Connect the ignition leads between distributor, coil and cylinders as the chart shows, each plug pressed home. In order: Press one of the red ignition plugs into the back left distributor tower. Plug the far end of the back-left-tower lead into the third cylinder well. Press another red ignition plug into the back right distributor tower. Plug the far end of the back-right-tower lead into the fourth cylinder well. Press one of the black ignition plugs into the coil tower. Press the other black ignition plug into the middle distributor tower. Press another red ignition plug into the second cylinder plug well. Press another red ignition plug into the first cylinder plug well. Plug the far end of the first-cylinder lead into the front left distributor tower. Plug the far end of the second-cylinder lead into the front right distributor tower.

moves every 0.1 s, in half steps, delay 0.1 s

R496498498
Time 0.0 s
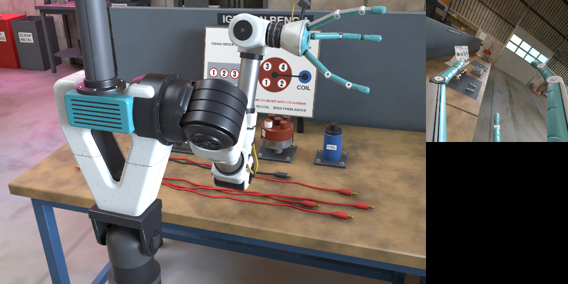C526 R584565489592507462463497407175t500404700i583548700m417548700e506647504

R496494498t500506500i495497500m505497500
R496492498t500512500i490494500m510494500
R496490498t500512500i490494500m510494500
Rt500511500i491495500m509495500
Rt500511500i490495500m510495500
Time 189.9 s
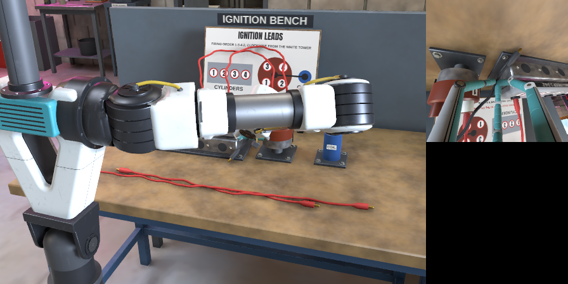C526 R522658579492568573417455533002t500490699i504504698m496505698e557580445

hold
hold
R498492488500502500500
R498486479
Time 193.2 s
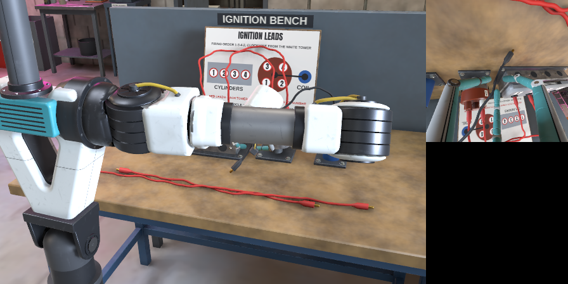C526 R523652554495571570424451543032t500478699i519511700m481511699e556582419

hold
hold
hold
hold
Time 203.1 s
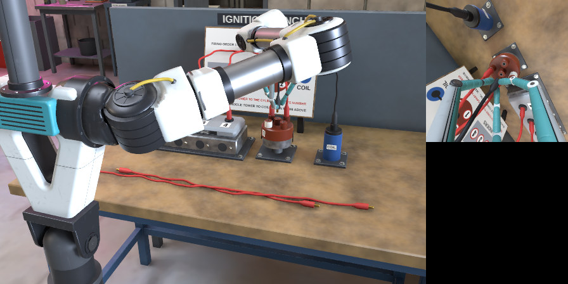C526 R545633583513592537403519486012t500486697i509505697m489506697e550557466

Ri490492496m514488493
hold
hold
R497510497506500498500
R497524497510502497500
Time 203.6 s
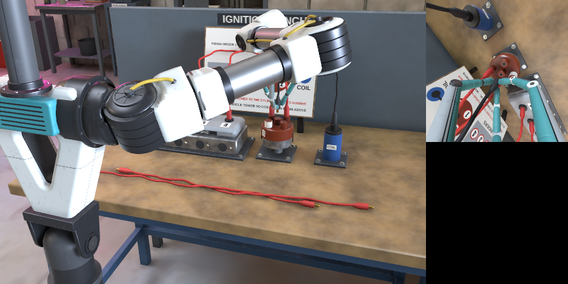C526 R545633583513592537403519486012t500485697i509505697m489506697e550557466

R497526497510502497500
R496518498e505508490
R494508500
R496506498
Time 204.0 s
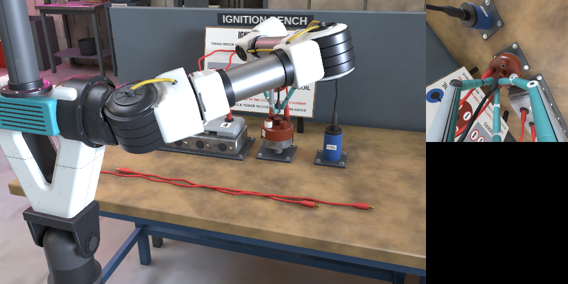C526 R545636583515590541403521488012t500485697i509505697m489506697e551559464

R496506498
R499506498
R499510498
R499510498t499512496i491493496m514487493
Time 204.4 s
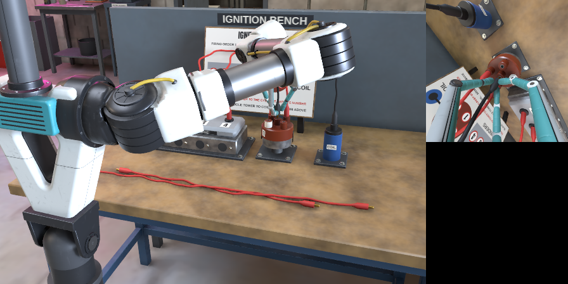C526 R545638583515590541403521488012t500485697i509505697m489506697e551559464

hold
R497504500
hold
hold
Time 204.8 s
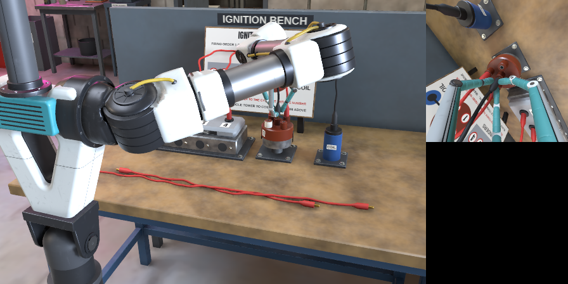C526 R545639583515590541403521488012t500485697i509505697m489505697e551559464

R497506500t499515495i487490494m518485491
R497512500t499522492i480486490m525481486
R497516500t499523491i479485489m526481485
R497520500t499523491m526481485
R497518500t499523491
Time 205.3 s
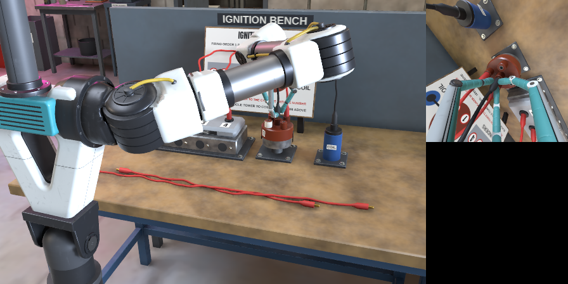C526 R545640583515590541403521488011t500485697i509504697m489505697e551560464

R497520500t499523491i479486490
R498522501t499523491
R498522501
hold
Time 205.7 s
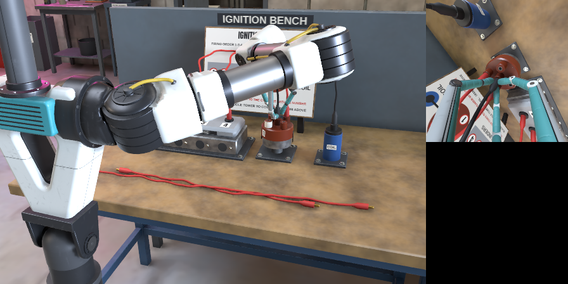C526 R545641583515590542403522488011t500485697i508504696m489505696e551561464

hold
R498506501
R498500501
R498492501t499524491i480487491m526481486
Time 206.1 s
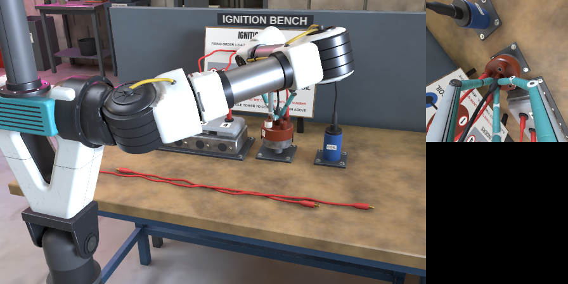C526 R545642583515590541403521488011t500485697i508504696m489505696e551561464

R497486500
R497486500
hold
hold
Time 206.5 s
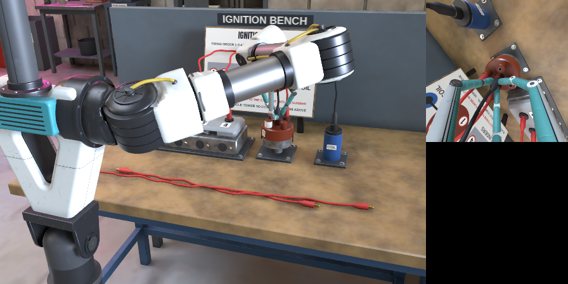C526 R545641583515590541403521488011t500486697i509505697m490505697e551561464

R496492498t499518494i484489493m520484490
R495492497t500506498i495496498m507494497
R493478488t500499500i501500500m499500500
R488460476t500499500
